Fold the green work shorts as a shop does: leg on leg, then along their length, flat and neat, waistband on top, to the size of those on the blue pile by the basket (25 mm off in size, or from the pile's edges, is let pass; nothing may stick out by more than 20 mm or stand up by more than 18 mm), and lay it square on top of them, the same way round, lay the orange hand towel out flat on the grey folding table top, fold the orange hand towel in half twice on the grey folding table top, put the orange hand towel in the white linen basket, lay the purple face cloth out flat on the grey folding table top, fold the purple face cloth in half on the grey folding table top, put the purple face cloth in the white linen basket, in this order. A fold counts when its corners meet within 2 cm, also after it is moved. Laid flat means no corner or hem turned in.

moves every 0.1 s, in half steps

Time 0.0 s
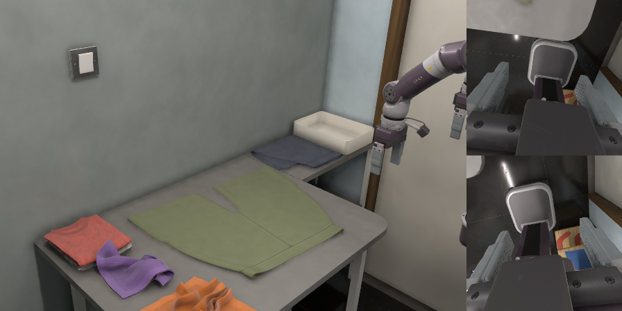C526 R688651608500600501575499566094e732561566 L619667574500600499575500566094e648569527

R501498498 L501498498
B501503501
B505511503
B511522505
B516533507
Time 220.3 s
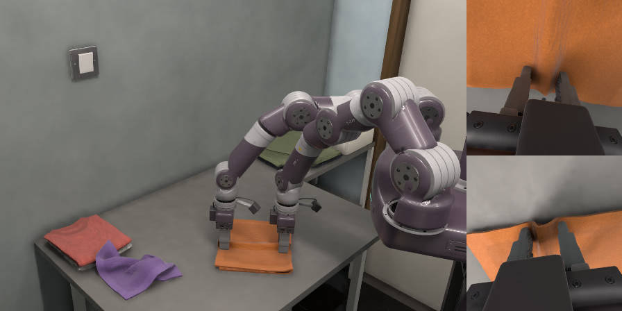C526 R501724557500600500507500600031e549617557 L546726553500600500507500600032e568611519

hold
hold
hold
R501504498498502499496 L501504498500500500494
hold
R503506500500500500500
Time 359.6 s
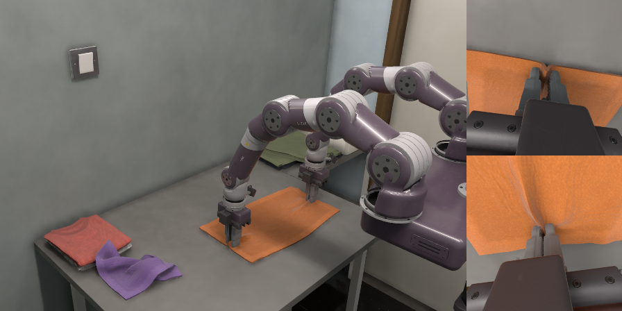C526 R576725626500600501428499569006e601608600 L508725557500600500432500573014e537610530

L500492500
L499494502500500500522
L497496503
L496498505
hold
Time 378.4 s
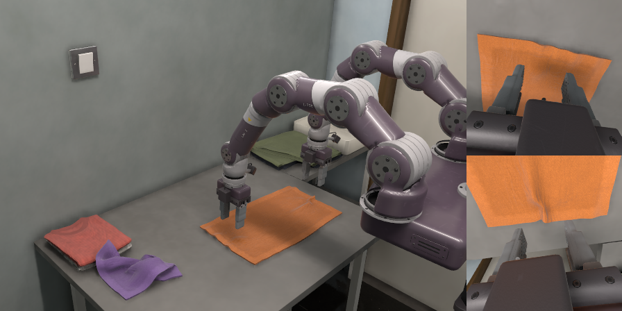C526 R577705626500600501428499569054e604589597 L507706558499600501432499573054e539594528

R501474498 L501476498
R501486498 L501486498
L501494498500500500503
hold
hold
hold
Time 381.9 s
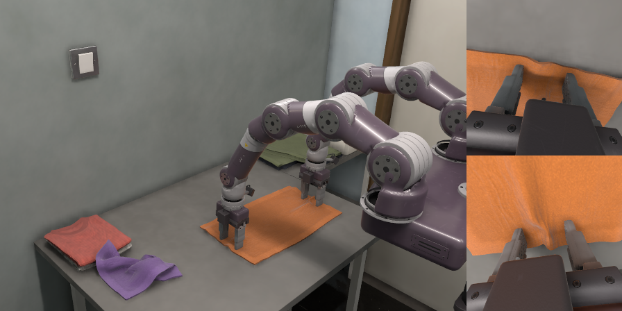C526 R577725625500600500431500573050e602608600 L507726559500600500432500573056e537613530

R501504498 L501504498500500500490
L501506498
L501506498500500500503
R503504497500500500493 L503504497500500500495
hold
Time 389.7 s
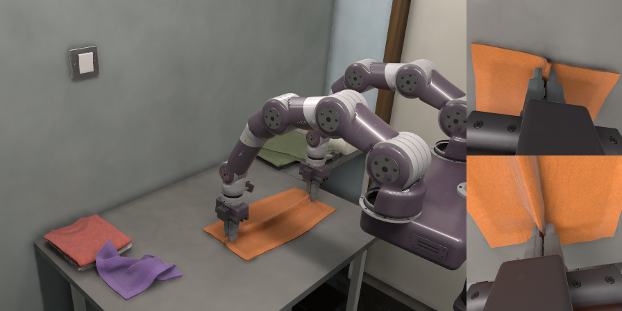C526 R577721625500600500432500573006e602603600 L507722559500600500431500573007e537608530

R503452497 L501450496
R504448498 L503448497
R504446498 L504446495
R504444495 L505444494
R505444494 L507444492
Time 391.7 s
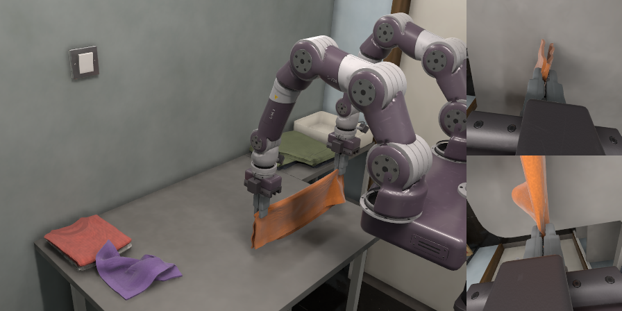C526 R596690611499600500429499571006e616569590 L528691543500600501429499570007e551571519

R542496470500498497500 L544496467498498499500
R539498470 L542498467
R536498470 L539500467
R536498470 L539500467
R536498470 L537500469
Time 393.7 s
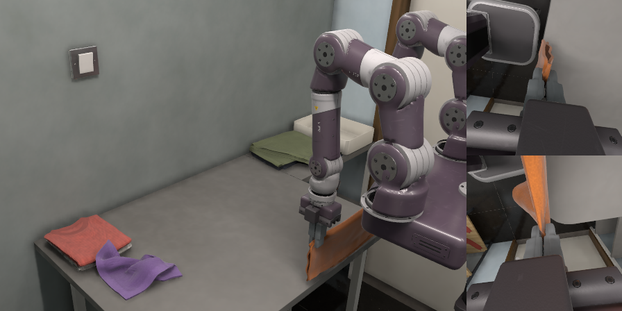C526 R629693584500600500429500570006e628567584 L561694515500600500428500570007e561567515

L501498498
hold
hold
hold
R500500497
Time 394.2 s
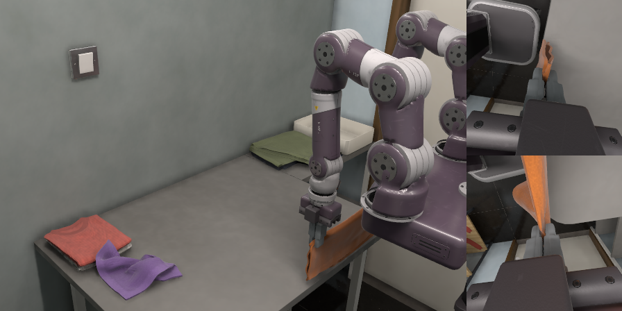C526 R629693584500600500429500570006e628567584 L562694515500600500428500570007e561567515

hold
hold
hold
hold
hold
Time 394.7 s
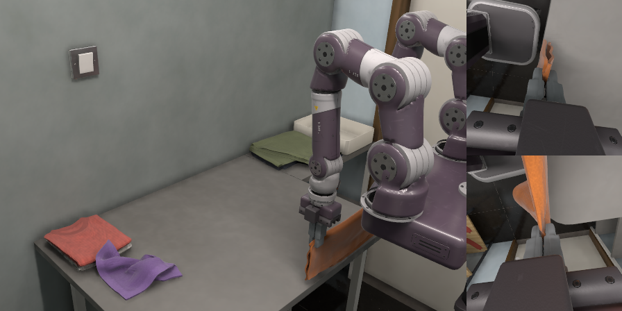C526 R629694584500600500429500570006e628567584 L562694515500600500428500570007e561567515

hold
hold
hold
hold
hold
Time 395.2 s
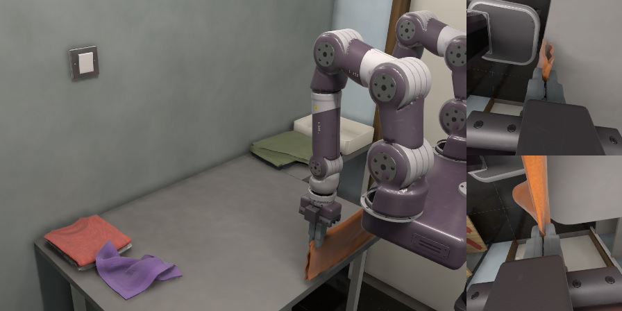C526 R629694584500600500429500570006e628567584 L562694515500600500428500570007e561567515

hold
hold
hold
R503498500503500497500
R503498500505500494500
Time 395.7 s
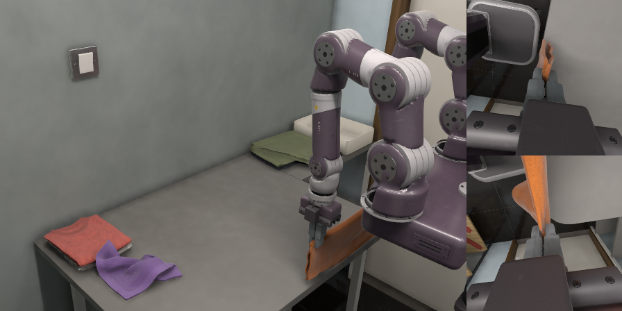C526 R629693584501600501429500570006e628567584 L562694515500600500428500570007e561567515

R503498500511498491500
R504496501513498488500
R506496502516500485500
R506496502517500483500
R504496501517500483500
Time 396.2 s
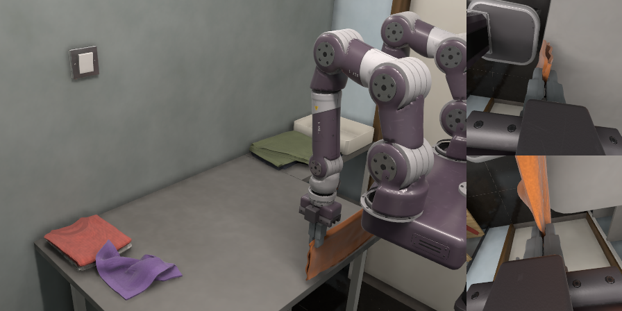C526 R629693584512598513429500570006e616568582 L562694515500600500428500570007e562567515

R504496501516498482500
R504498501514498483500
R504498501515500486500
R504496501512500489500
R504496501508500491500
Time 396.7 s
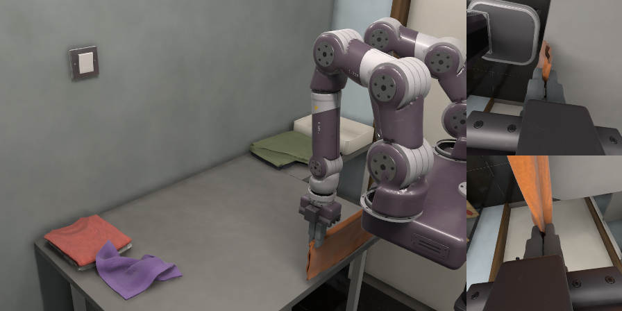C526 R629693584525594525428500570006e604571576 L561694515500600500428500570007e562567515

hold
hold
R501500498502500501490
hold
hold
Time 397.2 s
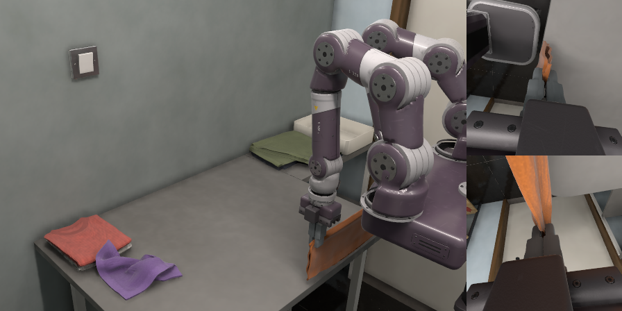C526 R629693585526593527429500570005e602572575 L561694515500600500428500570007e561567515

R503498500
hold
hold
hold
hold
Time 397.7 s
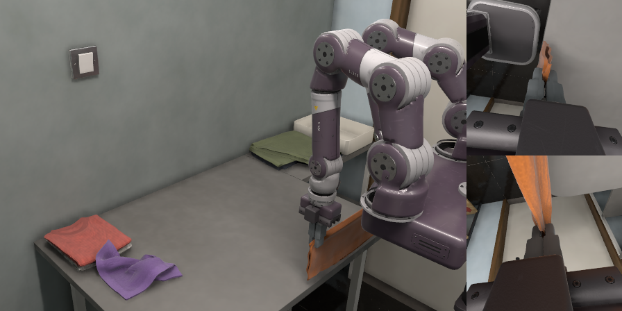C526 R630693585526593527429500570005e602572575 L561694515500600500428500570007e561567515

R500500497496500505500 L501500498502500501500
R500502497490500512500
R498502496484498518500 L501498498503500503500
R498502496482500524500 L501496498503500503500
R497502495481500526500 L501496498503500503500
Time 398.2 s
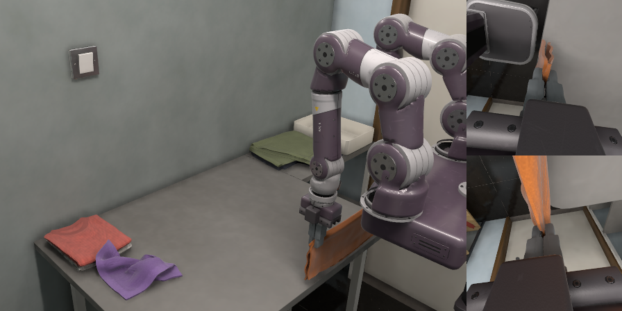C526 R629693584512598516428498570005e612569581 L561694515499600502428498570007e562567515

R495500493479500524500
R495500493483500520500 L501498498502500501500
R497500497487500515500 L500498500
R497500497489500509500 L500498500498500499500
R498498499487500502500 L500500500494500495500
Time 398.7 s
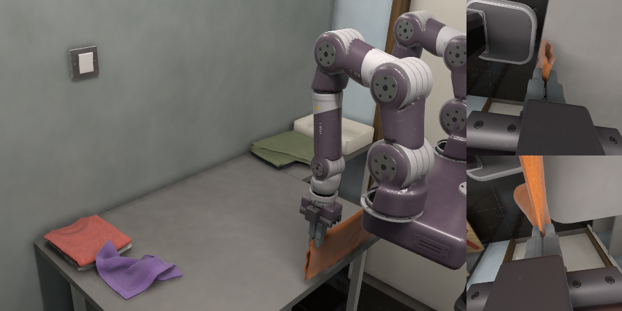C526 R629694584500600502429498570005e627567584 L561694515499600502428498570007e562567514

R497498500482500493500e506500502 L497500500485500490500
R496498502476500485500e488502514 L496500502476500485500
R496498502474500478500 L496498502476500482500
R497500503476498476500 L496500505477500483500
R497502503483498480500 L497502503483500486500
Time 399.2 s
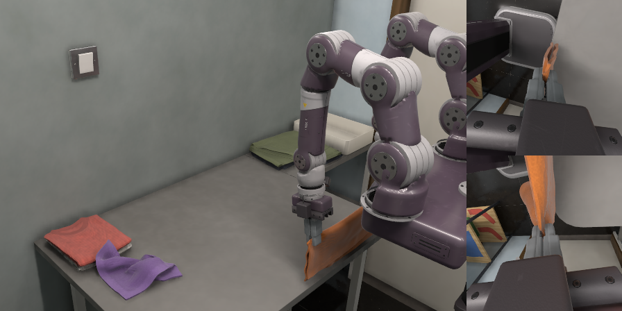C526 R628694585516597482430524567005e624568588 L560694516513598483430522568007e558569519

R497500500490500487500 L499500502489500491500
R500498497499498489500 L501500498494500495500
R501498498508496488500
R503498500514494483500 L500500497
R503498500515492479500 L498500499501500498500
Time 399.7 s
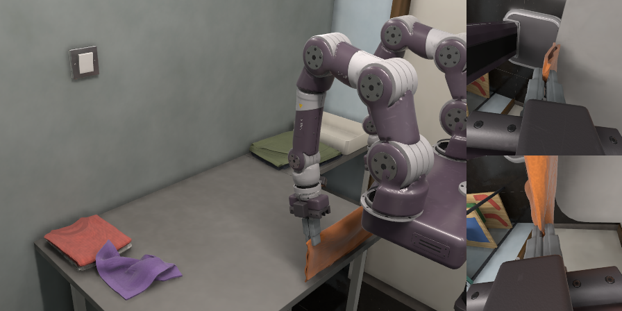C526 R628694585529595488432529567005e619570585 L560695516517596479431527567007e557570520

R503498500517492477500
R504498501518492479500
R504498501516492482500 L500500500501500498500
R503498500512492486500
R503500500507496492500
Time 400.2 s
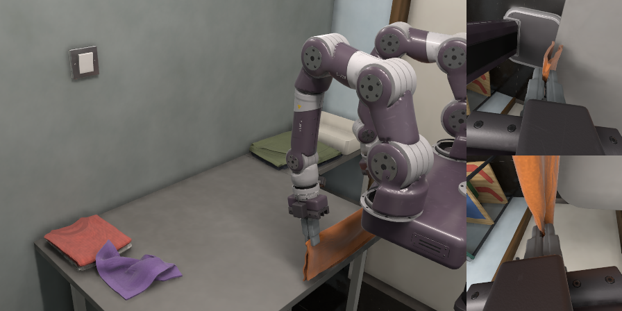C526 R628693586544590504432531566005e612573577 L560695516518596480431527567007e556571520

R501500498
hold
hold
hold
hold
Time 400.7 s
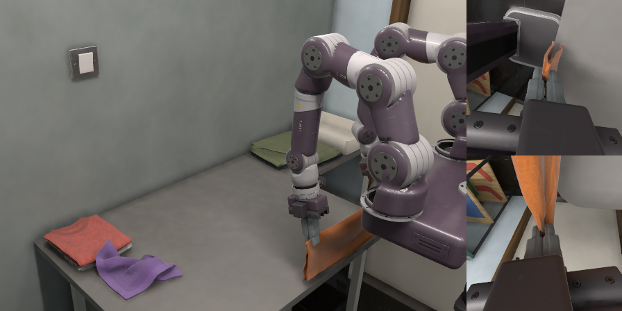C526 R628693586544589504432531566005e612574576 L560695517518596480431527567007e556571520

hold
hold
hold
hold
hold
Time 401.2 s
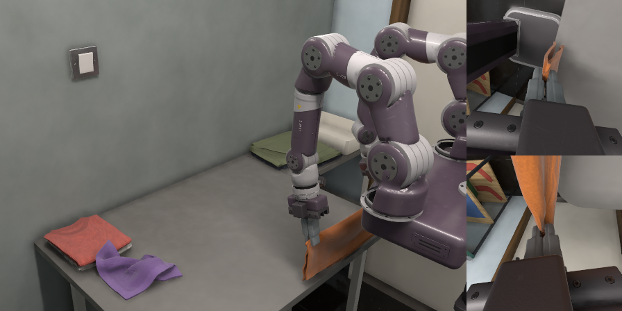C526 R628693586544589504432531566005e612574576 L560695517518596480431527567007e556571520

hold
hold
hold
R508498494 L507498492
R513498488500500497500 L512500486500500497500
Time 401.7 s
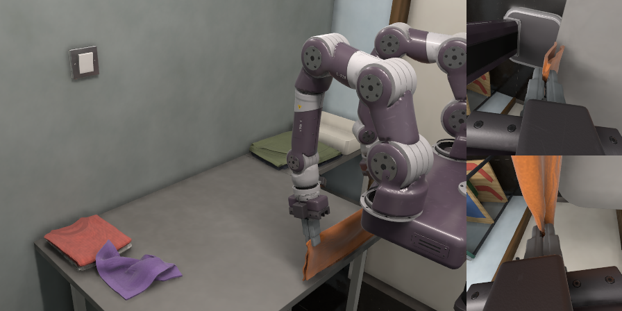C526 R629693585545589504432531567005e612574576 L560695516518596480431527567007e556571520

R519500484 L517500483e504500493
R521502481497500497500e497502500 L520502480500498497500e505502491
R521504481e495504503 L520504480
R516506485 L515508486500500497500
R509514492 L508514491
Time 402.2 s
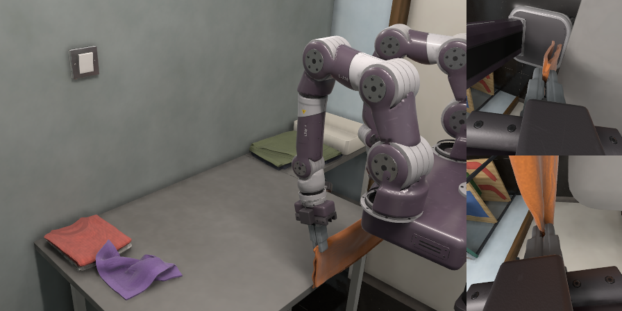C526 R633695581546589503432532566005e612575575 L565697512521596480431529567007e556572519

R504520495 L504520495497500497500
R501524498 L501524498
R501524498 L500526500498500499500
R497520503 L497520503498500499500
R492514509 L492512509498500499500
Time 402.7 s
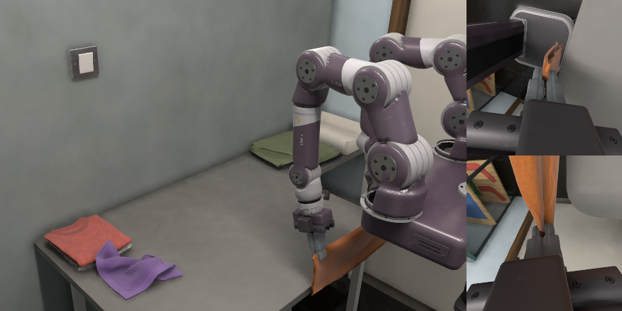C526 R632701582546589503432532566005e610581577 L564703512523595478432532566007e554578522

R484508515498500499500 L484508515
R480506520 L480506520498500499500
R478506523 L478506523
R478506523 L478506523498500499500
R479508521498500499500 L480508520497500497500
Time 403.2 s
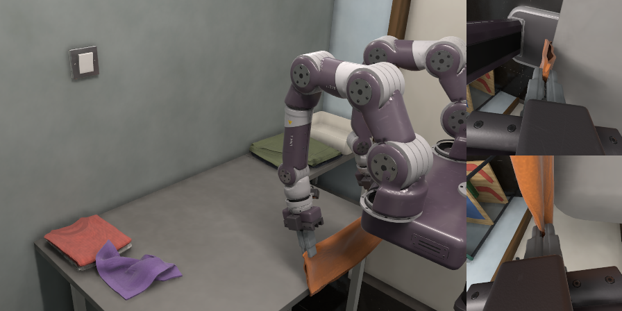C526 R626703588547588502433534566005e607583580 L558705518524594476432534565007e551582524

R482510518498500496500 L480510520
R483512517498500496500 L482512518498500496500
R483512517497498497500 L483512517498500496500
R484514515495498496500 L484514515495500496500
R485516514494500495500 L484514515495500496500
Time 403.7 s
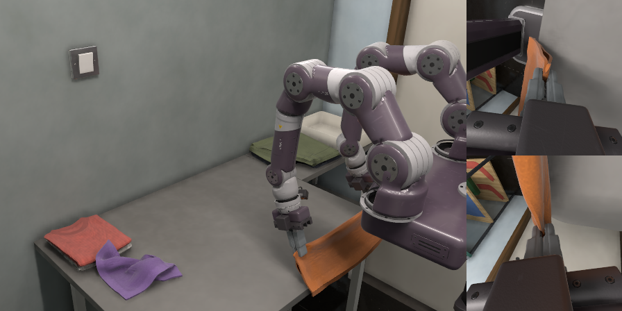C526 R621707592550587500434538565005e604589584 L553709523528592473434539564007e548587527

R484516515495500496500 L485514514495500496500
R486516517495500496500 L485516514497500497500
R487516515497500495500 L485516514497500497500
R485516514497500495500 L485518514497500497500
R487518512495500496500 L485518514495500496500
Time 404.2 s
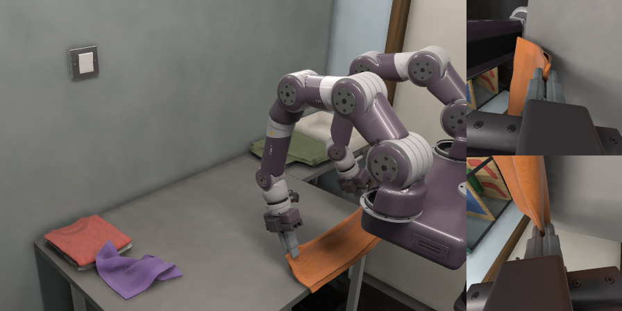C526 R617712597553584496436543563005e601596587 L549714527531590470435543563007e545594529

R488518514495500496500 L487518512495500496500
R488518514495500496500 L485518514498500496500
R487518512 L487518512498500496500
R487520512497500497500 L488518514497500497500
R487520512495500496500 L488518514497500497500
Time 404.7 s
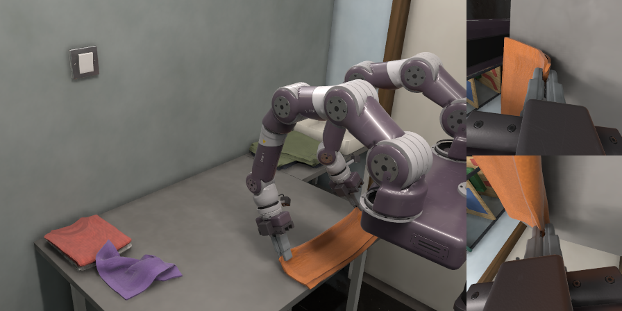C526 R613718601556583493437548562005e599604590 L545719531534588467437548561007e542603531

R488518514 L487518512497500497500
R491514511498500496500 L489516509
R492510506 L492512509
R495508503 L495508506500500500500
hold
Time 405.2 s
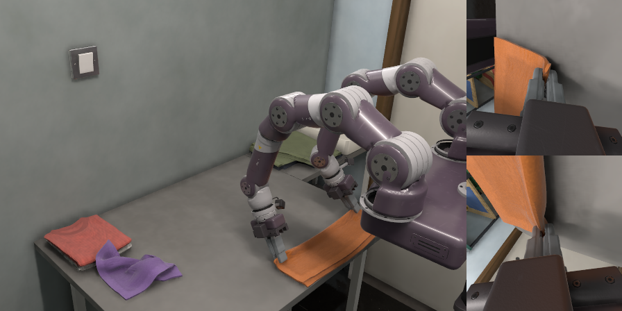C526 R611721603558581492438550561005e598610591 L543723533536587466438550560007e541609532

hold
L501498498500500500500
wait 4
R502496501498500499500
hold
hold
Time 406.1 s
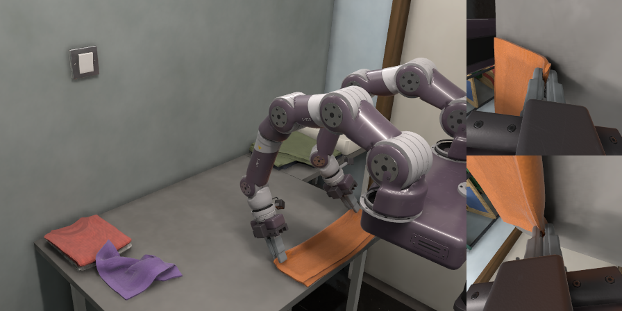C526 R610721603558581492438550561005e598610591 L542723533536587465438550560007e541609532

hold
R503498497
R504494495502500501500 L504492495
R505490494 L507486492500502503500
R509482492503500503500 L509480489502502507500
R512478489505500504500 L513476488502502510500
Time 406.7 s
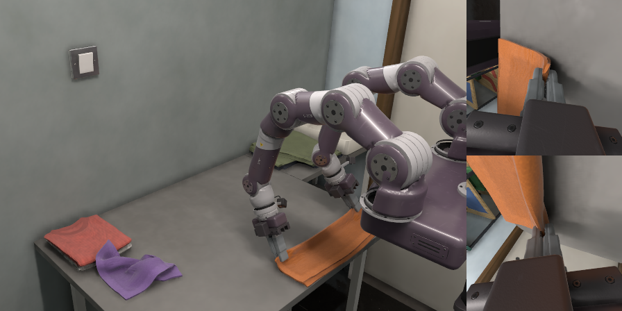C526 R611719603556582493437548562005e598607591 L543721532533588466437548561007e542606532

R515474486506500505500 L516472485502502510500
R516470485506500505500 L516470482502504510500
R517470483506500505500 L516470482502504510500
R518470482506500505500 L518470482501502508500
R518470482505500507500 L520470480501502508500
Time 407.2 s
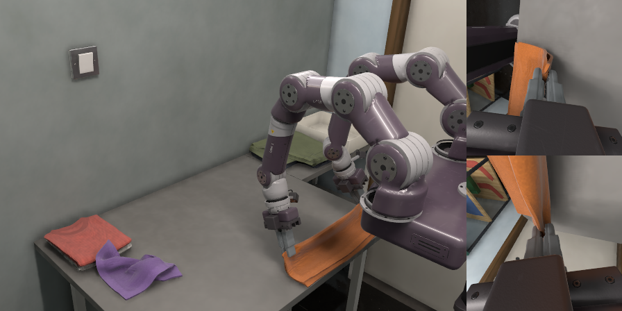C526 R615712599551586498435540564005e601596587 L548713528524591467435541564007e547594531

R518470482505500507500 L517470480502502510500
R520470480505500504500 L520470480503502508500
R520470480503500503500 L520470480503502508500
R520470480503500503500 L518472479503500508500
R520472480503500503500 L517472480503500508500
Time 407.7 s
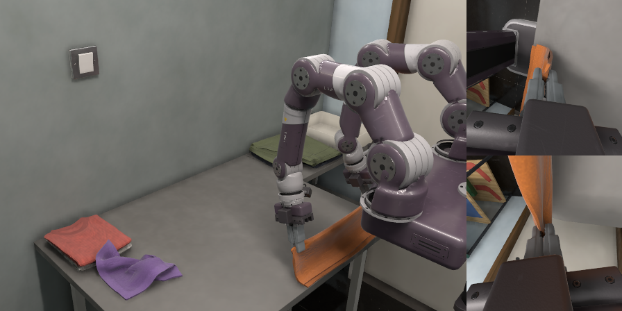C526 R620704594547588502433535565005e605586584 L553706523516594469432533566007e553584528

R518474482503500503500 L517474483502502507500
R516478485 L517476483502502507500
R513482488 L515482486
R511486491 L509488489502500504500
L505492494
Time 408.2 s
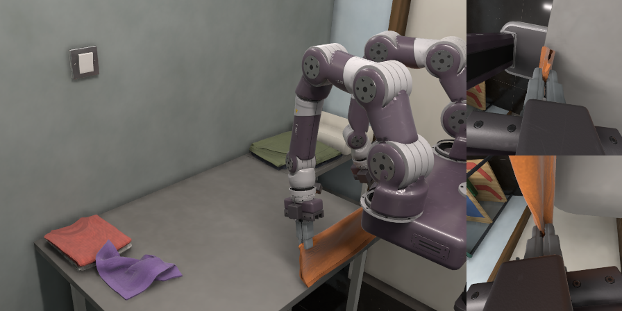C526 R624699590546589503432533566005e608580581 L556700519510595471431528567007e558577526

R503498497502500501500 L501496498
hold
R500498500
R500498500
hold
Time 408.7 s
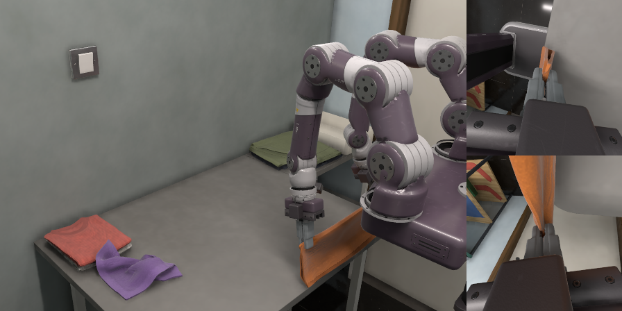C526 R624699590546589503432533566005e608580580 L556700519510595471431528567007e558577526

R501498498502500501500
hold
hold
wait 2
R497500503 L499500502
R495502506 L495502506
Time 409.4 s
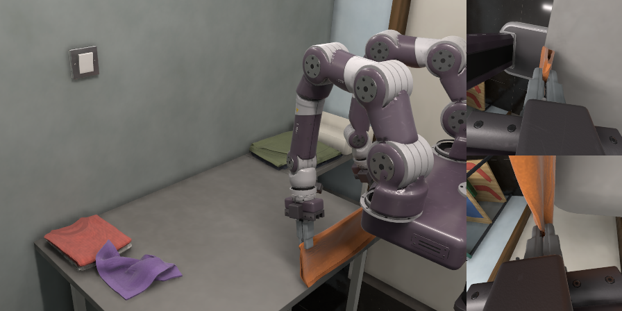C526 R624699590546589503432533566005e608580580 L556700519510595471431528567007e558577526

R489504509 L489504509498500499500
R488504511 L488508511
R487508512 L487512512498500499500
R487510515 L485512514498500499500
R487514515 L487516512500500497500
